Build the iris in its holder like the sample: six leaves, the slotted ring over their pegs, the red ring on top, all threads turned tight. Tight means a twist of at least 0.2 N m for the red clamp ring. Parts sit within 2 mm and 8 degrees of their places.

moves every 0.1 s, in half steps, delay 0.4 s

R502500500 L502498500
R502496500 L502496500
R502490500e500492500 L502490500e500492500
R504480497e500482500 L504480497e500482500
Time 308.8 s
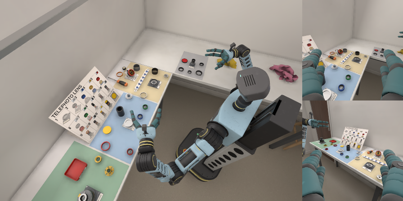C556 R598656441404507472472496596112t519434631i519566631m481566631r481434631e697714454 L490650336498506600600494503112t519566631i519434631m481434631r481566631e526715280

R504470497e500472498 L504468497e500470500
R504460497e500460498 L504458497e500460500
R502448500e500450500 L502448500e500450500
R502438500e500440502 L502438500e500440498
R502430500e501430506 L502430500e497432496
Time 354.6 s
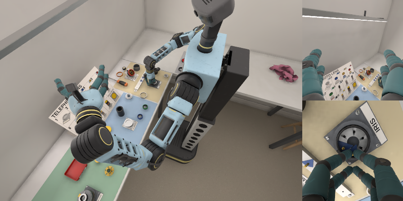C556 R495725450500600500552500415000t519492631i519509632m481506631r481494631e553661500 L444581329464506593593494537112t519566631i519434631m481434631r481566631e497646288

Rt500501500i500499500m500501500r500501500
Rt500498500i500502500m500502500r500498500
Rt500495500i500504500m500504500r500496500
Rt500493500i500507499m500506500r500493500
Rt500492500
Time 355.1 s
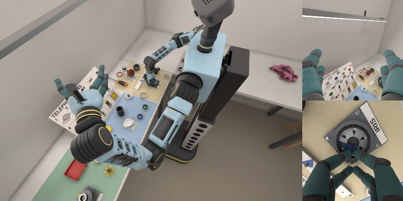C556 R495725450500600500552500415001t519492631i519509632m481507631r481494631e552661500 L444581329464506593593494537112t519566631i519434631m481434631r481566631e497646288

R500500502t499492501i500506500m500504500
Rt499492501i500507500r500498500
Ri500507501
Rt499492502i500508501r500499500
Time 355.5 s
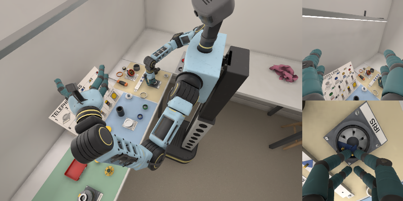C556 R495725450500600500552500414006t519489630i519511631m481511631r481489631e553661500 L444581329464506593593494537112t519566631i519434631m481434631r481566631e497646288

R498496502t499491503i500508502
R498490502
R496480501t499490503i500509503
R491470504500504500500
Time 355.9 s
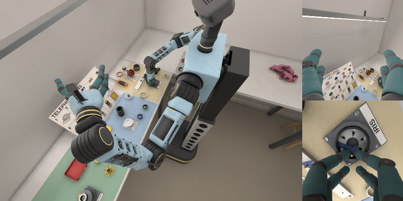C556 R495725450500600500552499414008t519488629i519512629m481514631r481486631e553661500 L444581329464506593593494537112t519566631i519434631m481434631r481566631e497646288

R477470512500516500500t500496502i500502502
R457474520500536500500t500505498i500495498m500495498r500505498
R434482531500556500500t501508498i500493498
R413488543502574502500t500504499i500496499m500498500r500502500
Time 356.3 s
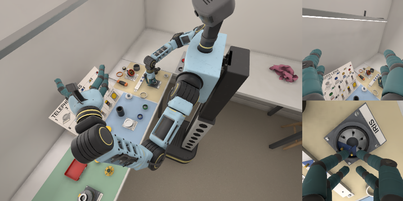C556 R495724450500600500552499414015t519485631i519516630m481514631r481485631e552660500 L444581329464506593593494537112t519566631i519434631m481434631r481566631e497646288

R407496546502578502500t500502499i500496499m500498499r500502499
R413504543502574502500t500499501i500500501m500504501r500496501
R434508533500556502500i500501501
R459510522500536502500
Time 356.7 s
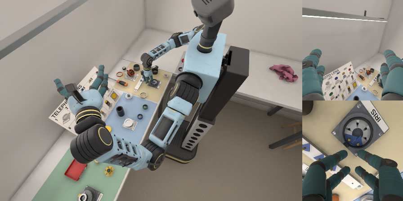C556 R489719452501600500537499407015t518485631i519516630m481511630r481488630e549660499 L444581329464506593593494537112t519566631i519434631m481434631r481566631e497646288

R481508512500518502500m500502501
hold
hold
hold
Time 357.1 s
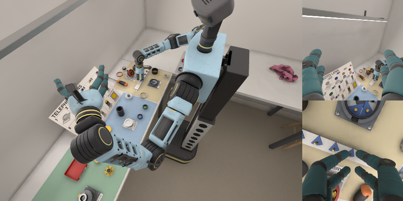C556 R474720459500600500497500400013t518485631i519514631m481513630r481487630e542660494 L444581329464506593593494537112t519566631i519434631m481434631r481566631e497646288

R502500500
hold
R502500500t500501500i500499500m500499500
R502506500t500505498i500495498m500494498r500505498
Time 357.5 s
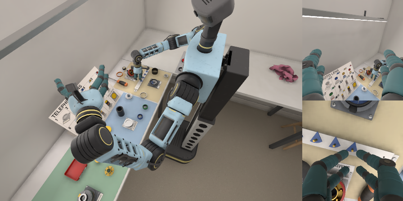C556 R471721461500600500489500401013t518485631i519514631m481515631r481485631e541660493 L444581329464506593593494537112t519566631i519434631m481434631r481566631e497646288

R502510500t500503500i500498500m500497500r500502501
R502518500t500503499i500496499m500496499r500504499
R502522500t500500501i500500501m500501501r500500501
R502520500
R502516502
R502510500500500500500
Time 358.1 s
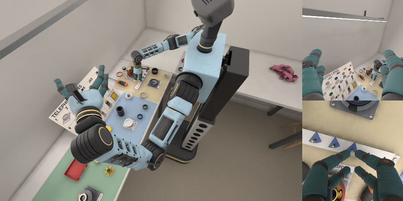C556 R471722461500600500489500401007t518488631i519512630m481511631r481488631e541660493 L444581329464506593593494537112t519566631i519434631m481434631r481566631e497646288

hold
hold
hold
Rt500506500i500495500m500495500r500505500
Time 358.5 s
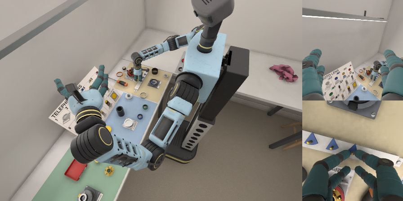C556 R471725461500600500489500401008t518488631i519512631m481512631r481488631e541661492 L444581329464506593593494537112t519566631i519434631m481434631r481566631e497646288

R504502501500500500500
Rt500506500i500494500m500494500r500505500
R502502500t500500499i500499500m500495500r500505500
Rt500505498i500493497m500496498r500504498
hold
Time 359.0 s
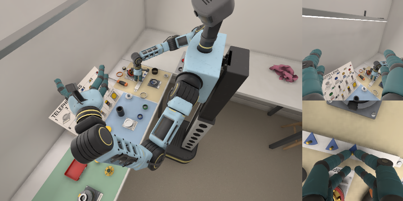C556 R471725461500600500489500401004t518491632i519510631m481510631r481490631e541661491 L444581329464506593593494537112t519566631i519434631m481434631r481566631e497646288

hold
R502498502m500497498
R502494500
R502482500
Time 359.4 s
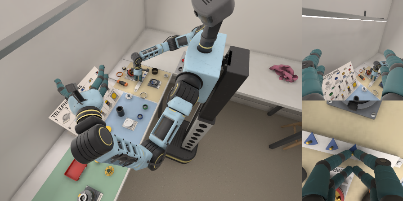C556 R471725460500600500489500401002t518491632i519510632m481507631r481493631e541661491 L444581329464506593593494537112t519566631i519434631m481434631r481566631e497646288

R506468499500496500500
R516460493500480500500
R531462488500460500500
R550474478500430500500
R568484469500406500500
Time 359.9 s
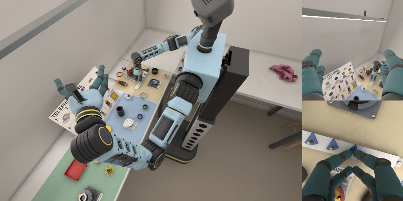C556 R471725461500600500489500401001t518492632i519509632m481506630r481493630e541661492 L444581329464506593593494537112t519566631i519434631m481434631r481566631e497646288

R579492463500388500500
R584496460500380500500
R586498458500376498500e523480529
R586500458498376498500
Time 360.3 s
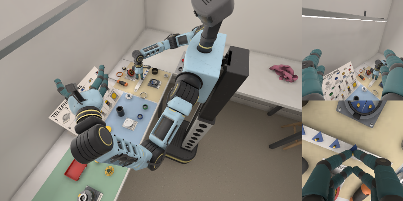C556 R475719459500600500508500400001t518492632i519509632m481507630r481493630e543659495 L444581329464506593593494537112t519566631i519434631m481434631r481566631e497646288

R582500460498382498500
R575504464498392498500
R559512473500416498500
R540518482500444500500
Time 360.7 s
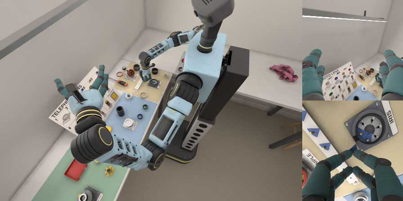C556 R488718452499600501567501426001t518492632i519509632m481507630r481493630e548657500 L444581329464506593593494536112t519566631i519434631m481434631r481566631e497646288

R522520490500470500500
R511516496
R504510501
hold
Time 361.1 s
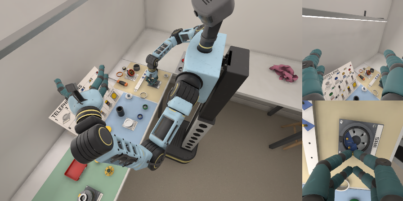C556 R500718446500600500598501479001t518492632i519509632m481507630r481493630e550655503 L444581329464506593593494536112t519566631i519434631m481434631r481566631e497646288

R502502500498500500500
hold
hold
hold
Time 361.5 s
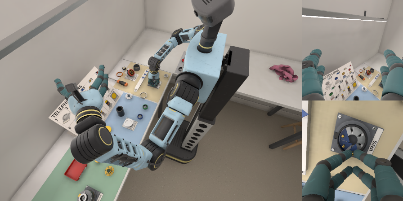C556 R502721445500600500600500492001t518492632i519509632m481507630r481493630e551655503 L444581329464506593593494537112t519566631i519434631m481434631r481566631e497646288

R502500502
R502500502500502500500
R502502502
R502502502500504500500
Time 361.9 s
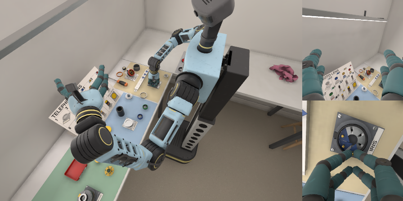C556 R502722445500600500600500492001t518492632i519509632m481507630r481493630e551655503 L444581329464506593593494537112t519566631i519434631m481434631r481566631e497646288

R502504502500502500500
R502508502
R502510500
R502510500
R502510500
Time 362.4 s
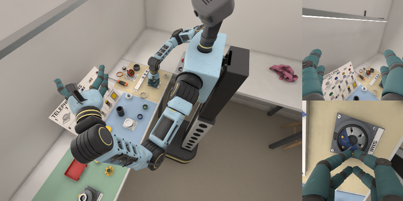C556 R502722445500600500600500491001t518492632i519509632m481507630r481493630e551656503 L444581329464506593593494537112t519566631i519434631m481434631r481566631e497646288

R502510500
hold
hold
hold
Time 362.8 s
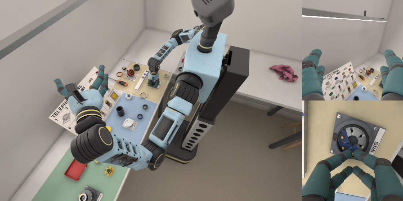C556 R502723445500600500600500491001t518492632i519509632m481507630r481493630e551656503 L444581329464506593593494537112t519566631i519434631m481434631r481566631e497646288

Rt500502499i500498499m500498499r500502499
Rt500501500i500501500m500499500r500499500
Rt500498500i500502500m500502500r500498500
Rt500495500i500504500m500505500r500496500
Rt500491500i500507500m500506500r500495500
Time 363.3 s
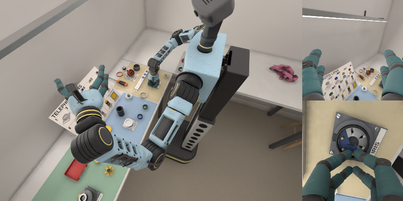C556 R502724445500600500600500491001t518492632i519509632m481507630r481493630e551656502 L444581329464506593593494537112t519566631i519434631m481434631r481566631e497646288

Rm500506500r500495500
Rt500492500i500508500
Rt500492501i500509501
hold
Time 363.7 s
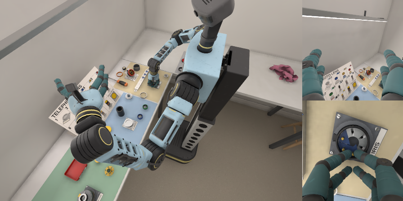C556 R502725445500600500600500491004t518491631i519510631m481509630r481490630e551656502 L444581329464506593593494537112t519566631i519434631m481434631r481566631e497646288

Ri500506502
R500498498t500499501i500499501m500496499r500504499
R502492498t500500501i500498500
R500484502500504500500
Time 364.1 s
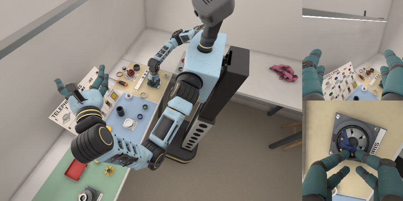C556 R502724445500600500600500491010t519487630i519513629m481514631r481486631e551656502 L444581329464506593593494537112t519566631i519434631m481434631r481566631e497646288

R495472505500510500500t500501500i500498500
R482470519500530500500t500498500i500503501m500504501r500496501
R464474537500560500500
R444484556500590500500t500498501i500503501
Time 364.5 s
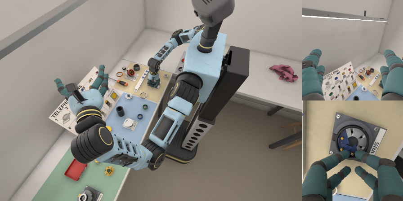C556 R502724445500600500600500491009t519487630i519512630m481511630r481489630e551656502 L444581329464506593593494537112t519566631i519434631m481434631r481566631e497646288

R429492569500614500500t500500501
R419496575500628500500
R416498579500634502500
R419500575502628502500
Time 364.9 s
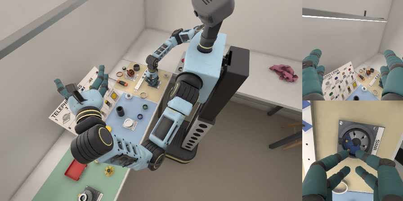C556 R498719448500600500595500470012t519485630i519513630m481514630r481487630e551655503 L444581329464506593593494537112t519566631i519434631m481434631r481566631e497646288

R429504569502614502500
R446508552502588500500
R466510534502558502500
R484508517502530502500
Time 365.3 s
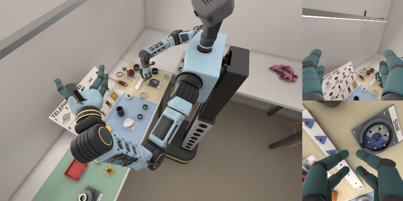C556 R485719460501600499553499415012t519486631i519514631m481515631r481486631e550656502 L444581329464506593593494537112t519566631i519434631m481434631r481566631e497646288

R494506509
hold
hold
hold
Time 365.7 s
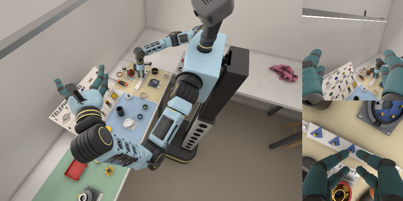C556 R476720469501600500507500400012t519486631i519514631m481515631r481486631e546658499 L444581329464506593593494537112t519566631i519434631m481434631r481566631e497646288

R502504498t500501499
R502510498t500504499i500496499m500496499r500504499
R502516500t500502500i500498500m500497500r500502500
R502520500500498500500t500502499i500496499m500496499r500504499
R502520500t500499501i500501501m500501501r500499501
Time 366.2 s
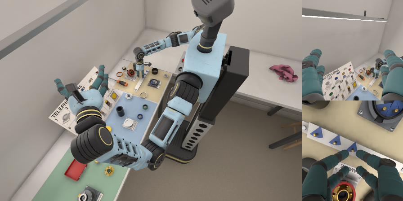C556 R475721469500600500504500400012t519486631i519514631m481515631r481486631e546658498 L444581329464506593593494537112t519566631i519434631m481434631r481566631e497646288

R502516500t500503499i500497499m500497499r500503499
R502510502i500497499r500503499
Rt500499501i500501501m500500501r500500501
Rt500498501i500502501r500498501
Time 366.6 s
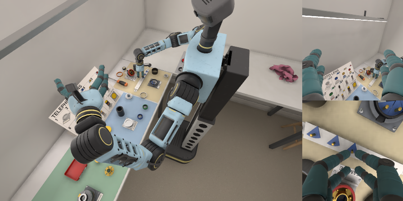C556 R475724469500600500505500400007t519489630i519511630m481511630r481489630e546659498 L444581329464506593593494537112t519566631i519434631m481434631r481566631e497646288

R504500501t500498501m500502501
hold
hold
Rt500499500
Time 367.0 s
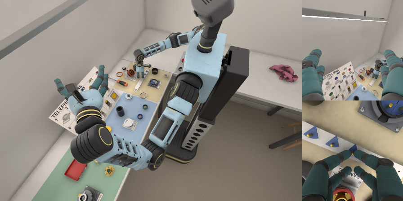C556 R475725469500600500505500400006t519489631i519511630m481511630r481490630e546659497 L444581329464506593593494537112t519566631i519434631m481434631r481566631e497646288

Rt500505500i500496500m500495500r500505500
hold
Rt500505500i500495500m500495500
Rt500499500i500501500m500495500r500505500
Rt500503498i500495498m500496498r500503498
Rt500504498r500504498
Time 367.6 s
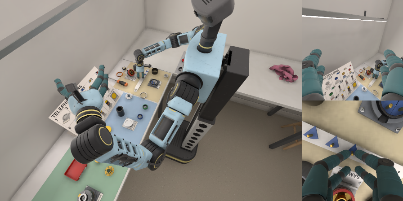C556 R475725469500600500505500400006t519489631i519511631m481511631r481489631e546659497 L444581329464506593593494537112t519566631i519434631m481434631r481566631e497646288

R502498500t500505499i500494498m500496498r500504498
R502494500m500496498
R502486500
R502474500t500504498
R509464498500488500500
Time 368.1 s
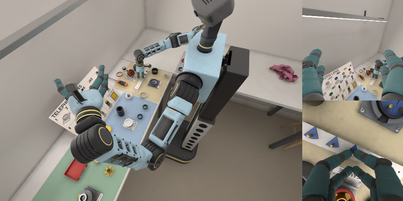C556 R475725469500600500505500400002t519491631i519509631m481506631r481493631e546659497 L444581329464506593593494537112t519566631i519434631m481434631r481566631e497646288

R518462491500468500500
R532468484498440500500
R548480475498410500500
R559490469500388500500
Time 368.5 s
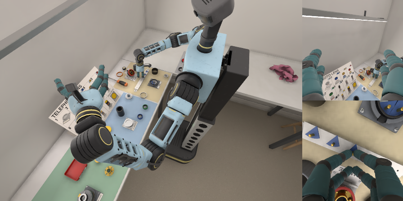C556 R475724469500600500505500400001t519492632i519509631m481506631r481493631e546659498 L444581329464506593593494537112t519566631i519434631m481434631r481566631e497646288

R566496465500374500500e521478527
R569498463500368500500
R569498463500368498500
R569498463500366498500
